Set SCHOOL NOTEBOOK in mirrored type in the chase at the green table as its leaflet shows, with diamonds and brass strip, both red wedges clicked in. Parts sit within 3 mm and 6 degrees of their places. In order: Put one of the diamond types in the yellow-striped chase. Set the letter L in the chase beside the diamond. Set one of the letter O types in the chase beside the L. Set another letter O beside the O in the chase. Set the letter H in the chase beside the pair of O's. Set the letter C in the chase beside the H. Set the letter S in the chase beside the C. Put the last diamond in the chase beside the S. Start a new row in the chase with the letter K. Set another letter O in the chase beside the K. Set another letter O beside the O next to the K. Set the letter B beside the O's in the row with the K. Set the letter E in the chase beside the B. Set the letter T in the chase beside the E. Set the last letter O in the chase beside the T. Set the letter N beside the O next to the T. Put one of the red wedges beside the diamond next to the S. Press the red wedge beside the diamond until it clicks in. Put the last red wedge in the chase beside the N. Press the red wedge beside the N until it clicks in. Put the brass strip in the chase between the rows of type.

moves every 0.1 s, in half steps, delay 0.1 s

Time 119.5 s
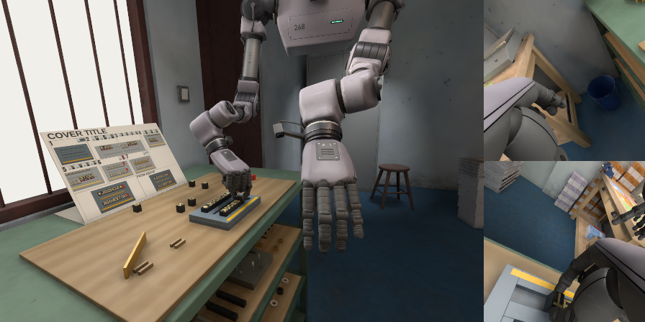C512 R491561402500600500574500432006t516531624i522560625m505545563r488543555l472540551e502496488 L524549335500600500525500597096t515512623i526395624m505394625r484394622l460398603e584473416

R499510498
R499508498
R499504498
hold
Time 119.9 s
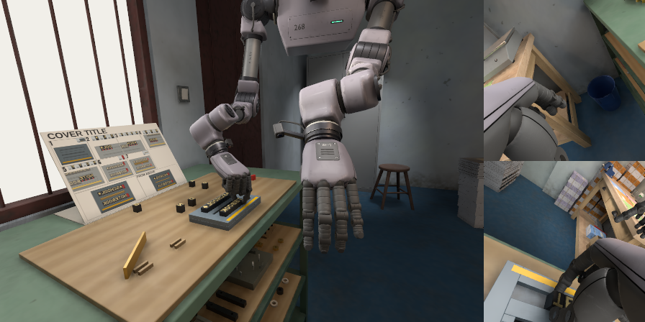C512 R491563402500600500574500432006t516531624i522560625m505545563r488543555l472540551e502496487 L524549335500600500525500597096t515512623i526395624m505394625r484394622l460398603e584473416

hold
Rt501509498i499491497
R500502500t501504499i500496499
Rt500499500i500501500
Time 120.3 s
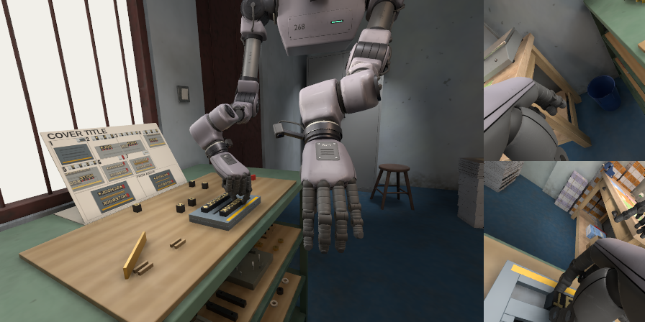C512 R491563402500600500574500432007t515531624i522560625m505545563r488543555l472540551e502496487 L524549335500600500525500597096t515512623i526395624m505394625r484394622l460398603e584473416

hold
Ri500501500
R500498500t501500500i500501500
R500488500t500498500i500503500
R500476500t500494500i500507500m500499503r500499503l500499502
